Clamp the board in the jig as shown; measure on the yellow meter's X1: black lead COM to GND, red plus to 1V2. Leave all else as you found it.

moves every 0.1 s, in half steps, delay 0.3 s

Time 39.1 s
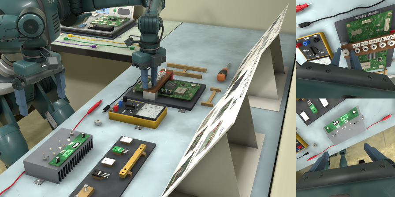C527 R430617462501600500439500421110e357574453 L500641541500600500559500580028e501579615

L500502500500380500500
L500500500500382500500
L500500500500382500500e498490500
L500500500500390500500
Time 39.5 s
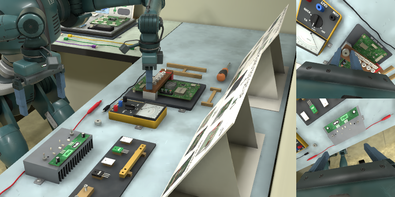C527 R431617462501600500439501421110e357573453 L500640541500600500475500597028e501578615

L498500500500430500500
L500500500
L500500500500496500500
L500500500
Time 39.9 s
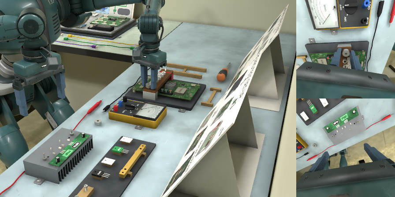C527 R430617462501600500439501421110e357574453 L500641541500600500412500548028e501576615

hold
L500500500500504500472
L500500500500526500500
L500500500500552500500
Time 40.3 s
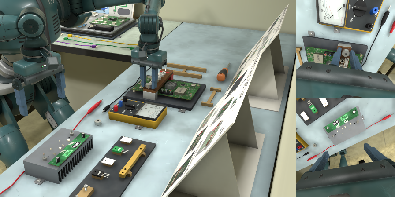C527 R430617462501600500439501421110e357574453 L500641541500600500410500543028e501576615

L502500500500582500500
L502500500500606500500e500500502
L502500500498616500500
L502500500500620500500
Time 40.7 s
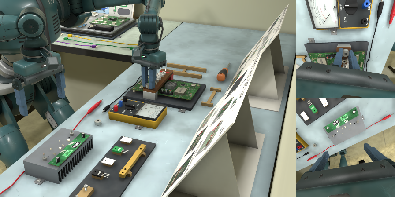C527 R430617462501600500439501421110e357574453 L500641541500600500432500573019e501578615

L502500500500620500500e500502500
L502500500500618500500
L502500498500618500500
L502500498500618500500
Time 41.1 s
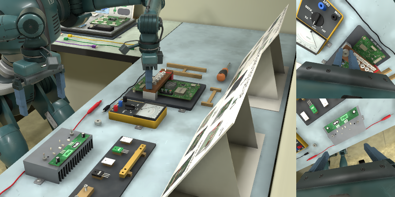C527 R430617462501600500439500421110e357574453 L500641541500600500514500599019e501578615

L502500498500618500500e500500500
L502500498500620500500
L502500498500620500500
L502500498498618500500e500502500
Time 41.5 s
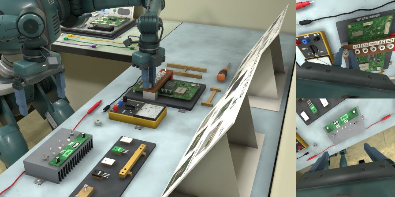C527 R430617462501600500439501421110e357574453 L500641541500600501585499553019e502580615

L502500498500618500500
L502500498500620500500
L502500498500620500500e502506500
L500500498500618500500
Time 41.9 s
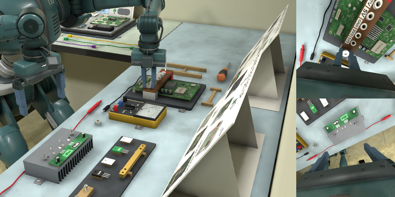C527 R430617462501600500439501421110e357574453 L500641541501600501594500467019e502580615

L500500498500618500500
L500500498500618500500e498500500
L500500498500618500500
L500500498500620500500
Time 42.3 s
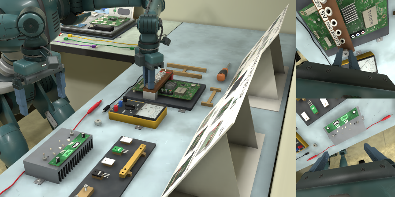C527 R431617462501600500439500421110e357573453 L500641541501600501533500406019e502582615

L500500498500620500500e500498500
L500500500500618500500
L500500500500618500500
L500500500500612500500e500500500
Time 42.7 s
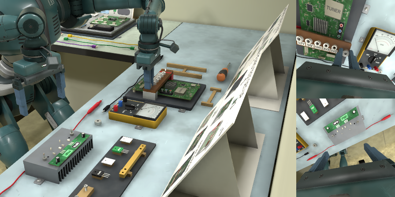C527 R430617462501600500439501421110e357574453 L500641541501600500448501415019e502582615

L500500500500570500500
L502500500500524500500
L502500500500504500500
hold
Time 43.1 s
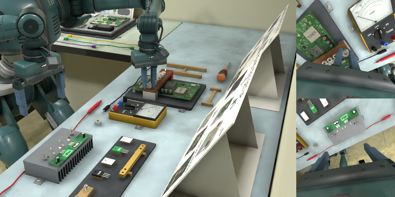C527 R430617462501600500439501421110e357574453 L500641541501600500404501472019e502582616

hold
L502500500500474500510
L502500500500444500500
L500500500500416500500
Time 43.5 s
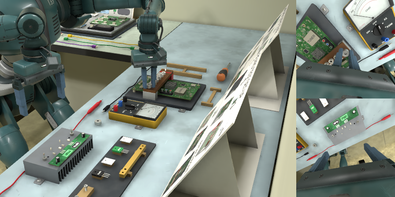C527 R430617462501600500439501421110e357574453 L500641541501600500403501474019e502582616

L498500500500394500500e500496498
L498500500500384500500
L500500500500382500500e498490498
L500500500500380502500
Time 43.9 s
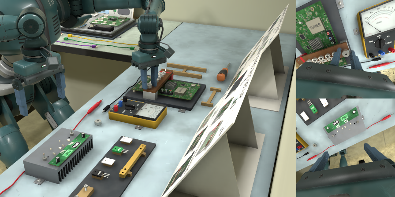C527 R431617462501600500439501421110e357574453 L500641541501600500434501425029e502582616

L500498500500380500500
L500498500500382500500e500494498
L500502500500382500500
L500502500500382500500
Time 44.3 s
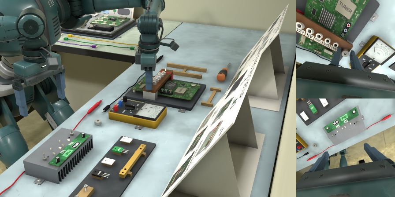C527 R430617462501600500439501421110e357575453 L500641541501600500517500401029e502581615

L498502500500382500500e500496498
L500498500500382500500
L500498500500380500500e498488500
L500502500500380502500
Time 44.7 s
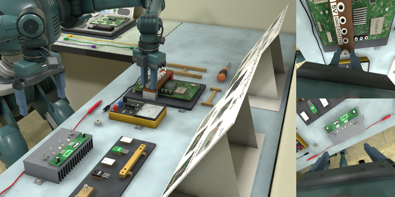C527 R431617462501600500439501421110e357574453 L500641541501600500587500451029e502580615

L500500500500382500500
L500500500500382500500e500494500
L500500500500382500500
L500500500500382500500e498488500
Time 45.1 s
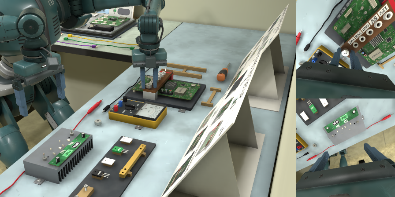C527 R430617462501600500439501421110e357575453 L500641541500600501593499537029e501579615

L500502500500380500500
L500498500500380500500
L500498500500382500500
L500500500500382500500e498488502
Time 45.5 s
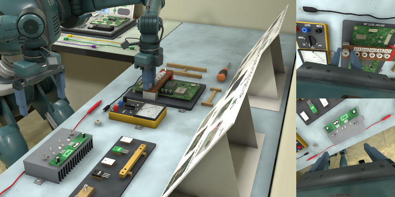C527 R430617462501600500439501421110e357575453 L500641541500600500530500595029e501577615

L500500500500382500500
L500500500500382500500
L500500500500390500500
L500500500500430500500e500494502
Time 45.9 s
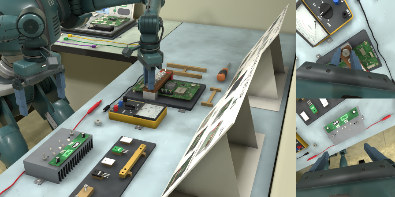C527 R430617462501600500439501421110e357575453 L500641541500600500445500583029e501575615

L500500500500474500500
hold
hold
L500500500500526500471
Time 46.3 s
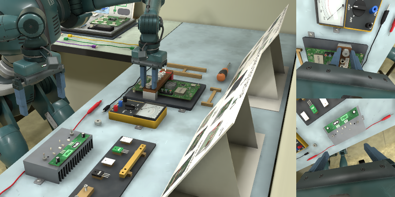C527 R430617462501600500439501421110e357574453 L500640541500600500410500544029e501575615

L500500500498554500500
L500500500498584500500e500502502
L502500500500606498500
L502500500500616498500
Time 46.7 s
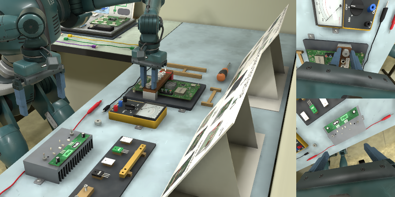C527 R430617462501600500439501421110e357574453 L500641541500600500420500560020e501576615

L502500500500618500500e502510500
L502500500500620500500
L502500500500620500500e500502500
L502500500500618500500
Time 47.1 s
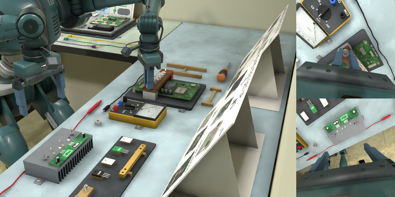C527 R430617462501600500439501421110e357574453 L500641541500600500491500600019e501577615

L502500498500618500500
L502500498500618500500e500504500
L502500498498618500500
L502500498498618500500
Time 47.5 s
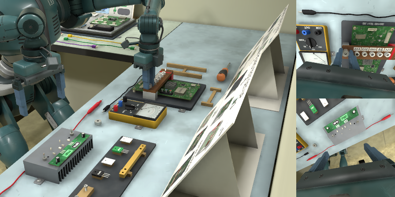C527 R430617462501600500439501421110e357574453 L500641541500600501572500570019e501578615

L502500498498620500500e502506502
L502500498500620500500
L502500498500618500500
L502500498500618500500e500504500
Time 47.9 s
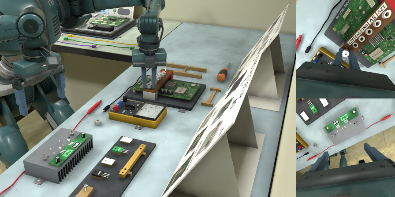C527 R430617462501600500439501421110e357574453 L500641541500600501599500488019e502580615

L502500498498618500500
L500500498498618500500e500502504
L500500498498620500500
L500500498500620498500
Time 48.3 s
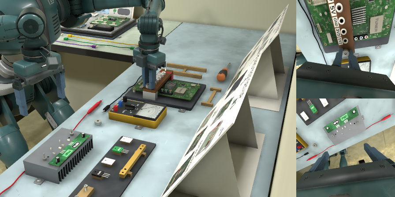C527 R430617462501600500439501421110e357574453 L500641541500600501554500416019e502581615

L500500498500618498500e500502500
L500500498498618500500
L500500498500618500500
L500500500500618500500e500498502
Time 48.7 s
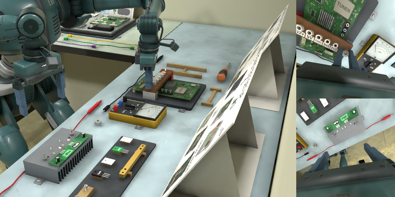C527 R430617462501600500439501421110e357574453 L500641541501600500469501405019e502582615

L500500500500612500500
L500500500500570500500
L502500500500524500500
L502500500500504500500
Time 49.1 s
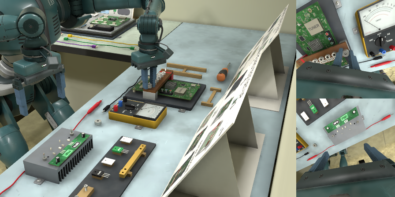C527 R430617462501600500439501421110e357574453 L500641541501600500407501463019e502582615

hold
hold
L502500500500474500510
L502500500500444500509
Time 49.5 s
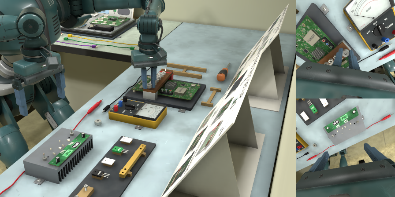C527 R430617462501600500439501421110e357574453 L500641541501600500404501473019e502582615

L500500500500414500500
L498500500500394500500e500494500
L498500500500384500500
L500500500500382500500e500494500
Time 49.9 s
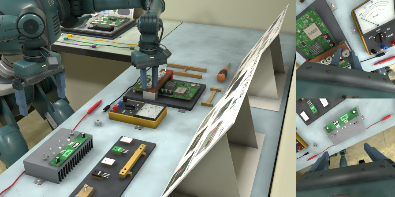C527 R430617462501600500439501421110e357574453 L500641541501600500420501440028e502583615

L500500500500382500500
L500498500500382500500e498490500
L500500500500382500500
L500500500500382500500
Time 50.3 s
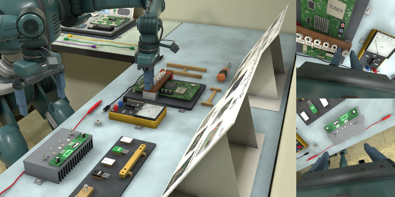C527 R431617462501600500439501421110e357573453 L500641541501600500495500400028e502582615

L500500500500382500500e500494500
L500502502500380500500
L500500500500380500500
L498500500500382502500e498490500
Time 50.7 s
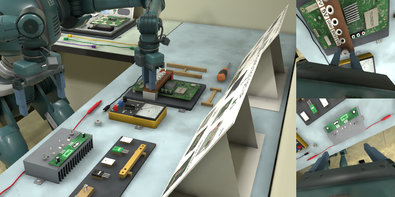C527 R431617462501600500439501421110e357574453 L500641541501600500574500433028e502580615

L500500500500382500500
L500498500500382500500
L500500500500382500500
L500500500500382500500e500494500
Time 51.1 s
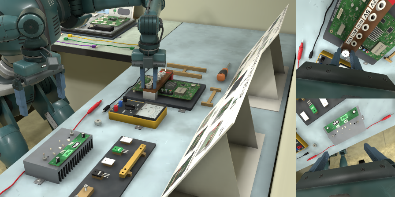C527 R430617462501600500439501421110e357575453 L500641541500600500599499516028e501579615

L500500500500382500500
L500500500500382500500e498488500
L500502500500382500500
L500500498500380500500
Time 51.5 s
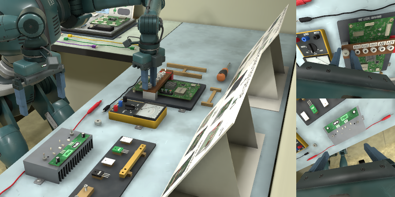C527 R431617462501600500439501421110e357574453 L500641541500600500550500586028e501578615

L500500500500380500500
L500500500500382500500e500492502
L500500500500382500500
L500500500500390500500e498488500
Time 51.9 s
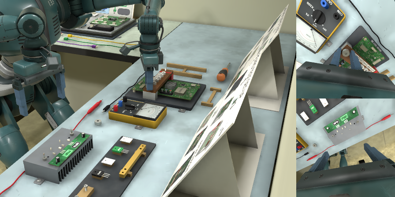C527 R430617462501600500439501421110e357575453 L500641541500600500464500593028e501577615

L500502502500430500500
L500498500
hold
hold
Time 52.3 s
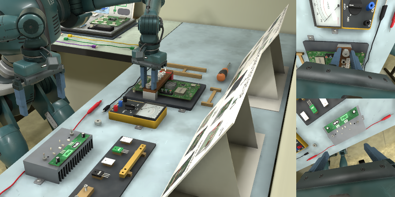C527 R430617462501600500439501421110e357574453 L500641541500600500411500545028e501575615

L500500500500526500472
L500500500500554500500
L500500500500584500500
L502500500498606500500e500502502
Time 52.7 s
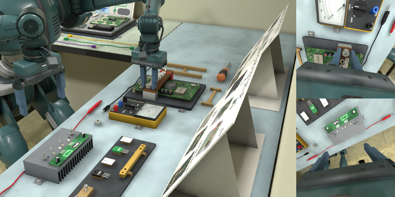C527 R430617462501600500439501421110e357574453 L500641541500600500414500550027e501575615

L502500500498616500500
L502500500500618500500
L502500500500618500500
L502500500500618500500e500502500
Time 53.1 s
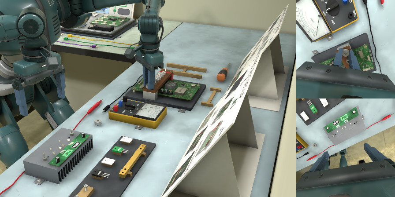C527 R430617462501600500439501421110e357575453 L500641541500600500469500595020e501576615

L502500500500618500500
L502500498498618500500
L502500498498618500500e502506500
L502500498498620500500
